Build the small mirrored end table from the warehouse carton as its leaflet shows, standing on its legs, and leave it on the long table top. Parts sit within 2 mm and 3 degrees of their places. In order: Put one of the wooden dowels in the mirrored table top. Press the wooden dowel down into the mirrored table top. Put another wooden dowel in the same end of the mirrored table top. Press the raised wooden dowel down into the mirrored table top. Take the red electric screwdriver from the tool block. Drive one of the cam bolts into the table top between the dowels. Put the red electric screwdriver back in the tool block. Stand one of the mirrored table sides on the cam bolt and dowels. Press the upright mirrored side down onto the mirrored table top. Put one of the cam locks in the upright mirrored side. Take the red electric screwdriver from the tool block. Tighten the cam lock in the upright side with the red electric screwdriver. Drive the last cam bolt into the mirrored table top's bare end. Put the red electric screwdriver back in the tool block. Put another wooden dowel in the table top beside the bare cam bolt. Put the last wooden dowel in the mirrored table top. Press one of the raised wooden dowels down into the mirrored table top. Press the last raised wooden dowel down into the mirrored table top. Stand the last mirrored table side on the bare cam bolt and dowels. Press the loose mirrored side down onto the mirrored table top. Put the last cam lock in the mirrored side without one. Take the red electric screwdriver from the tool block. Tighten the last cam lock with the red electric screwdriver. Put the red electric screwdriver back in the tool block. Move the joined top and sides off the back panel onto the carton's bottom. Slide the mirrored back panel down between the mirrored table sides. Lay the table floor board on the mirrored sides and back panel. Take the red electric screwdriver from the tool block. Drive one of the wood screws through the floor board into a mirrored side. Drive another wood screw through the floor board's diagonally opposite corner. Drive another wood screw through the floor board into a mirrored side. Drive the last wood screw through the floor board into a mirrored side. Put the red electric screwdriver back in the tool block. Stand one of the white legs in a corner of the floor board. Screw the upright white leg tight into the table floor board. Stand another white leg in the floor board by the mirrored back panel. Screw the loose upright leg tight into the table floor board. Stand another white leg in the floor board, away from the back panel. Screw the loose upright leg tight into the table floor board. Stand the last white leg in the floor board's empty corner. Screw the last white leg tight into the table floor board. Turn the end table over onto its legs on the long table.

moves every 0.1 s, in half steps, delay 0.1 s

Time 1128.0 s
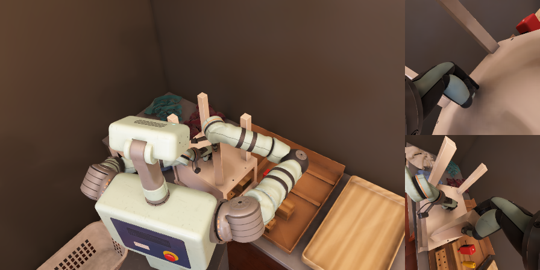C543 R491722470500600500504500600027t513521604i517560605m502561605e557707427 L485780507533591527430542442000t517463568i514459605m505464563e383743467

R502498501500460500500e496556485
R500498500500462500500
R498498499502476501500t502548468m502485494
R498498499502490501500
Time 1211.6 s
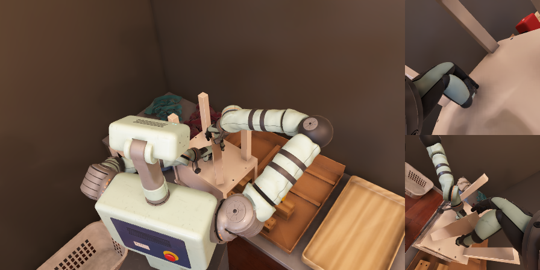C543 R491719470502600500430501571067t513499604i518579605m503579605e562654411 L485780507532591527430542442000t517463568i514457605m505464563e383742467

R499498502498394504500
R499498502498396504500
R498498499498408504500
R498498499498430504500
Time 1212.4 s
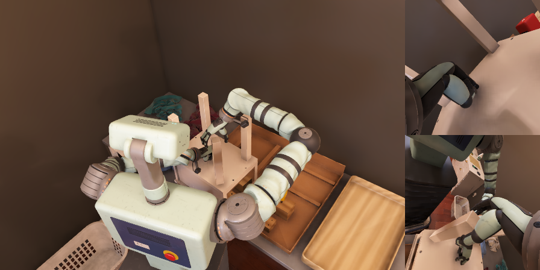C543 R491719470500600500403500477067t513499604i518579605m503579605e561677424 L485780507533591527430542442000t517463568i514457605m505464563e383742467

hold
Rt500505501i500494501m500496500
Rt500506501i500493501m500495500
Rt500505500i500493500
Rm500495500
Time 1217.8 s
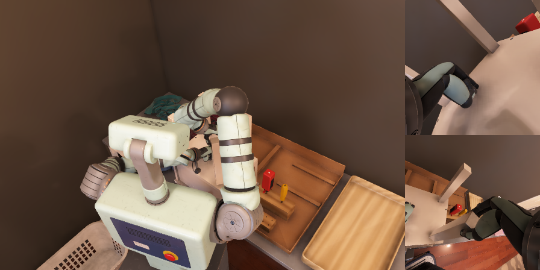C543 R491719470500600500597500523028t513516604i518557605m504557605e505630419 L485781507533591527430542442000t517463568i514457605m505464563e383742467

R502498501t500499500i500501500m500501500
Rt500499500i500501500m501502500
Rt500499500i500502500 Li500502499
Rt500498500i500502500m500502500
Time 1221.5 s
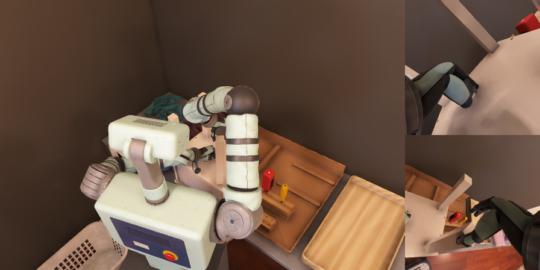C543 R499716477501600500594499533062t512501604i518575605m503576606e513631419 L485781507533591527430542442000t517463568i514457605m505464563e383742467

R518498495500492500500t500504500 Li500503499
R516500490500490500500
R512498486500490500500
R506498483500490500500
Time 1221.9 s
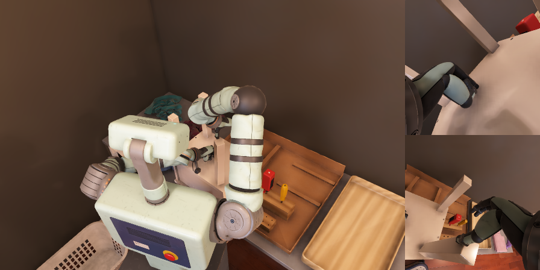C543 R503716476501600500592499540060t515504604i518575605m503576606e519630417 L485780507533591527430542443000t517463568i514457605m505464563e383742467

R499498484500490500500t497501500
R493498483498492499500
R487498485498492499500t497498500
R482498491500490500500t498496500e505500498
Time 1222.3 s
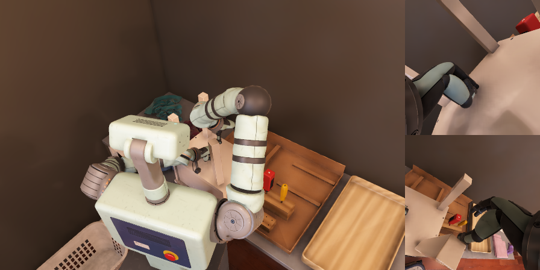C543 R502716472501600500589499545056t513507604i518575605m503576606e520629416 L485780507533591527430542442000t517463568i514457605m505464563e383742467

R479498498500490500500
R479500503500490500500t501495500
R477500511500490500500
R478498518499490502500t503496500
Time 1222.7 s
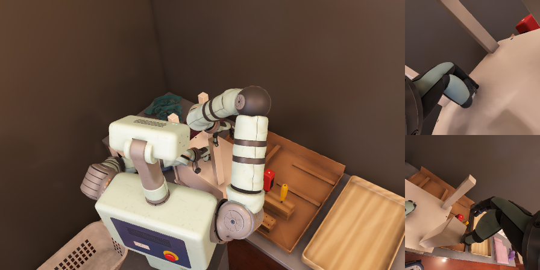C543 R498717471501600500585499552059t510504605i518575605m503576606e520629416 L485780507532591527430542442000t517463568i514457605m505464563e383742467

R486498524499488502500
R495498529500488500500t504500500
R505498529500488500500t504502500
R514500527502488501500
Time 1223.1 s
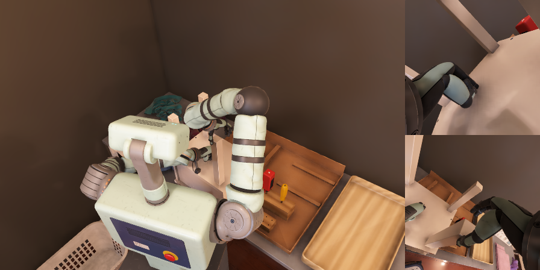C543 R495716476501600500580500559065t511499604i518575605m503576606e519631418 L485781507533591527430542442000t517463568i514457605m505464563e383742467

R523500520502488501500t502505501
R529500510500486500500t500505501
R529498495500486500500t499506501 Li501503498
R527498482500486500500t497505500
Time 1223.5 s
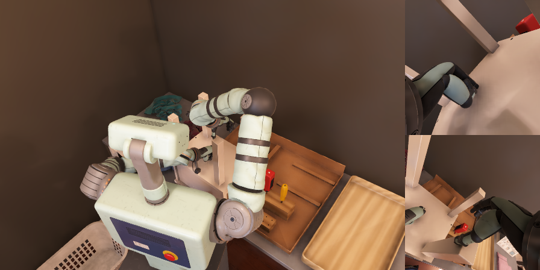C543 R498717480501600500574500567063t517500605i518575605m503576606e525634419 L485781507533591527430542443000t517463568i514457605m505464563e383742467

R513500473500486500500t495502500
R498500468500486500500
R481500471500486500500t496497499 Li500502499
R470498480500486500500t498495499
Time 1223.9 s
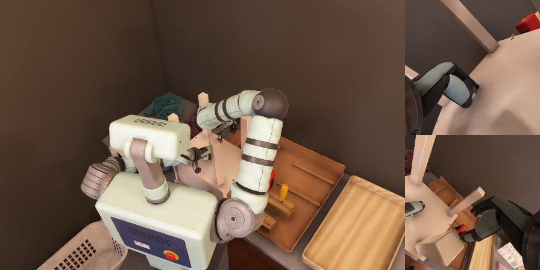C543 R501717475500600500566499575055t512508605i518575605m503576606e531632415 L485780507532591527430542442000t517463568i514458605m505464563e383742467

R462498495500486500500t500494499 Li500501499
R462498510500486500500t501494500
R470500525498486499500t503496500
R482500536500486500500t504499501
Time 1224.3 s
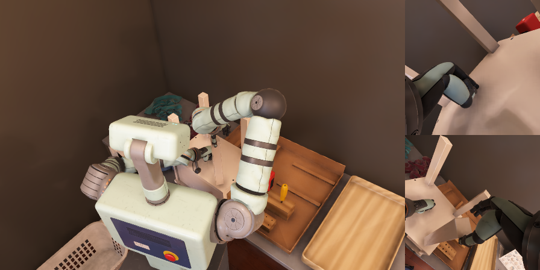C543 R494717474501600501558499581062t508502604i518575605m503576606e529632416 L485780507532591527430542442000t517463568i514457605m505464563e383742467

R499500538499486502500t505502501
R514498536500486500500t504504501
R528498525502486501500t502506501
R535500511502486501500t499507500
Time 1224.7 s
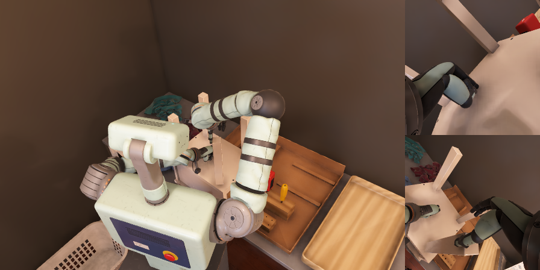C543 R492717481501600500549500587066t515497604i518575605m503576606e531636420 L485781507533591527430542442000t517463568i514457605m505464563e383742467

R535500493500486500500t497506500
R529500477500486500500t495503500
R514500467500484500500t494499500
R496498462500484500500t495496499
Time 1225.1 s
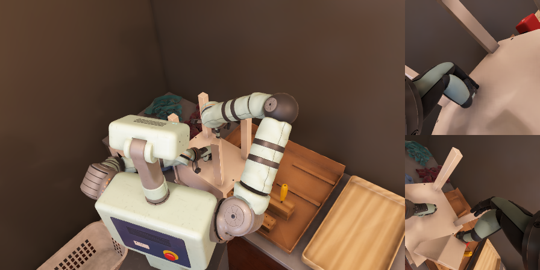C543 R499717481501600500540499592055t516508605i518575605m503576606e540638417 L485780507533591527430542442000t517463568i514458605m505464563e383742467

R478498467500486500500t498494499 Li500501499
R465500476500486500500t500494499 Li500501499
R458500495498486499500t501495500 Li500500499
R459498511497486501500t503496500
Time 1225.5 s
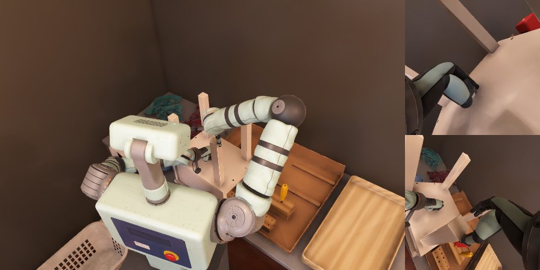C543 R495717474501600501529499596059t509504604i518575605m503576606e542637414 L485780507532591527430542442000t517463568i514458605m505464563e383742467

R469498527499486502500
R481498538500486500500t505501501 Li500501499
R498500539500488500500t503503501
R514500536502486501500t501505501
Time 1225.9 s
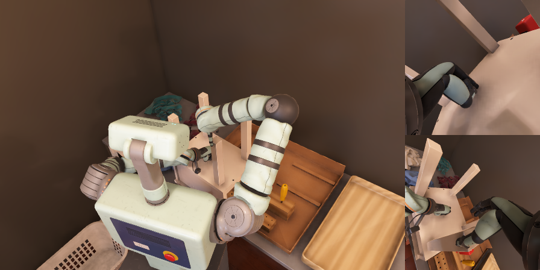C543 R488717479501600500518500598065t513498604i518575605m503576606e539640419 L485781507532591527430542442000t517463568i514457605m505464563e383742467

R529500523502486501500
R538500508500486500500t497505500
R536500491500486500500t495503500
R530500475500486500500t494499499
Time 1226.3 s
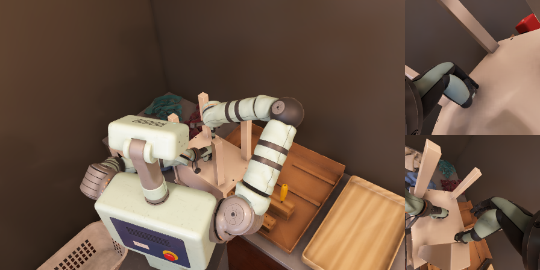C543 R492717484501600500508500600058t518505605i518575605m503576606e545644419 L485781507533591527430542443000t517463568i514457605m505464563e383742467

R517500466500486500500t495496499 Li500501499
R502498465500488500500t497494499
R495498478500492500500t499494500
Rt501494500 Li500500499
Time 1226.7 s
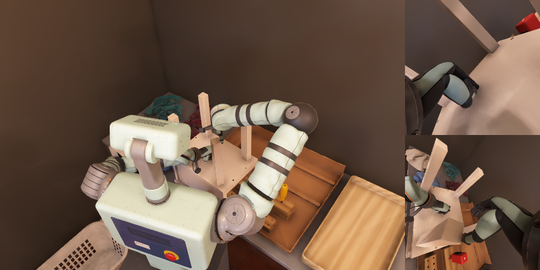C543 R496717478501600500498500600057t510506604i518575605m503576606e551645414 L485780507532591527430542442000t517463568i514458605m505464563e383742467

hold
Rt503497500
hold
Rt503499500
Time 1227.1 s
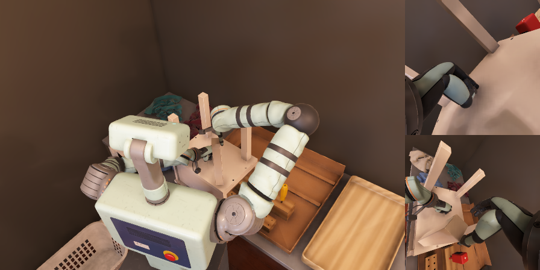C543 R496717477501600500496500600062t510501604i518575605m503576606e552645414 L485780507532591527430542442000t517463568i514458605m505464563e383742467

Rt503500500
Li500500499
Rt503501500
R494498495500498500500t503501500
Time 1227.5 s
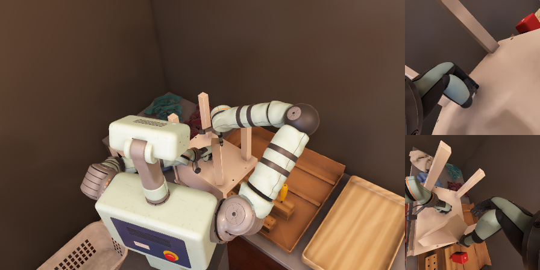C543 R496717477501600500496500600062t512501604i518575605m503576606e552645414 L485780507532591527430542442000t517463568i514458605m505464563e383742467

R480498486500492500500t503501500
R466498483500488500500t503501500
R458498495500488500500
R459498511499488502500t504502501
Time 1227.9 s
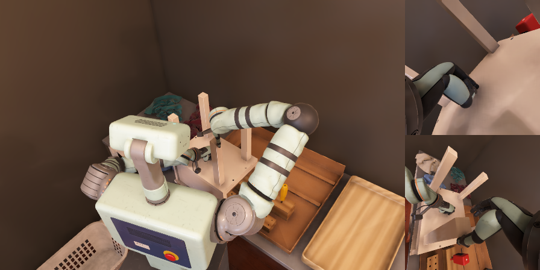C543 R492717475501600501491500600062t512501604i518575605m503576606e551644414 L485780507532591527430542442000t517463568i514458605m505464563e383742467

R467500526499486502500t503503501
R483500534500486500500t502504501 Li500500499
R501500538500486500500t500505500
R517498533500486500500t498505500
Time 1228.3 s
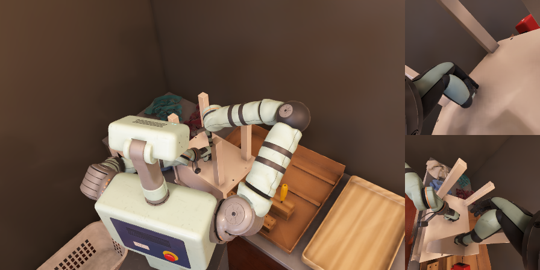C543 R485718479501600500481500598063t516500605i518575605m503576606e548646419 L485781507533591527430542442000t517463568i514457605m505464563e383742467

R530500521500486500500t496504500
R536500504502486501500t494502500 Li500501499
R538500487502486501500t493498500
R529500472500486500500t493495500
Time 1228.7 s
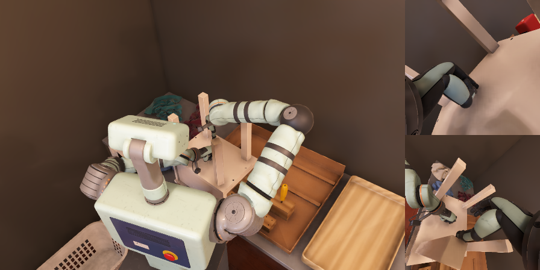C543 R490717483501600500470500595053t515510605i518575605m503576606e554651417 L485781507533591527430542443000t517463568i514457605m505464563e383742467

R512500462500486500500t496492499
R494498459500486500500t499492499
R478500464500486500500t501493499
R466500479498486499500t503495500 Li500499500
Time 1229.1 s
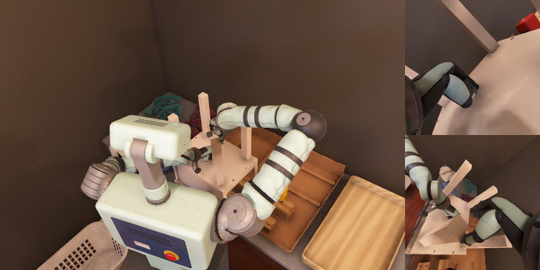C543 R492718477501600501461500592059t508505604i518575605m503576606e558652414 L485780507532591527430542442000t517463568i514458605m505464563e383742467

R459498493497486501500t505498500
R460498509499486502500
R468500524500486500500t505502501
R481500533500486500500t502504501
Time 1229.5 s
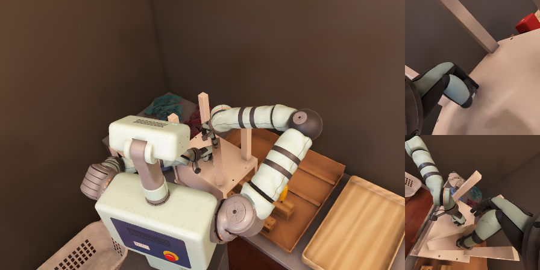C543 R484718474501600500451500587065t512498604i518575605m503576606e555652417 L485780507532591527430542442000t517463568i514457605m505464563e383742467

R499498538500486500500t500505501
R517498533500486500500t497506501 Li500501499
R532500520500486500500t494504500
R542502505502486501500t492501499
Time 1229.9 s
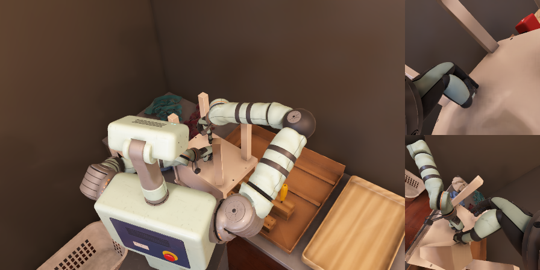C543 R482718481501600500442501581059t520504605i518575605m503576606e554656421 L485781507533591527430542442000t517463568i514456606m505464563e383742467

R542502487502486501500t492496499
R530502470499486502500t494492499 Li500501499
R513500460500486500500t498491499
R496498458500486500500t501492499
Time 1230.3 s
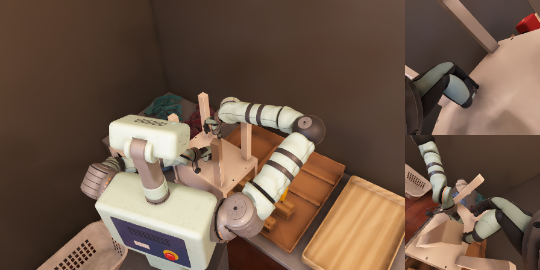C543 R489718479500600500434500575056t509508604i518575605m503576606e561660417 L485780507533591527430542442000t517463568i514458605m505464563e383742467

R479498465500486500500e501494494
R465500476498486499500t504497500
R460498491498486499500t505500501
R461498507499486502500t505502501
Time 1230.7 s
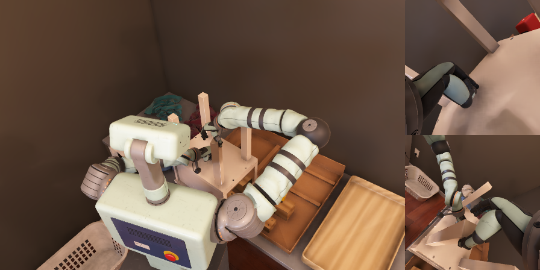C543 R485718471501600500425500566065t509498603i518575605m503576606e560659417 L485780507532591527430542442000t517463568i514457605m505464563e383742467

R468500524499486502500t504504501
R483500534500486500500t501506501 Li500500499
R502500537500486500500t498506501
R518500531500486500500t494505500
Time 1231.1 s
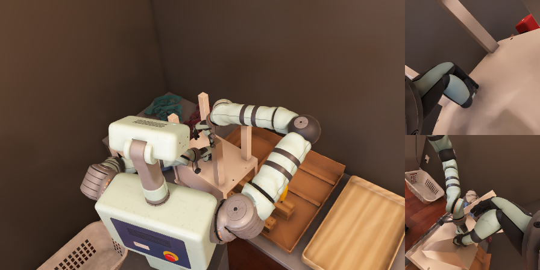C543 R479718475501600500419501559064t519500604i518575605m503576606e557662422 L485781507532591527430542442000t517463568i514457605m505464563e383742467

R534500521500486500500t491501500
R542500505502486501500t490497499
R542502487502486501500t493492499 Li500502499
R533502469500486500500t498490499
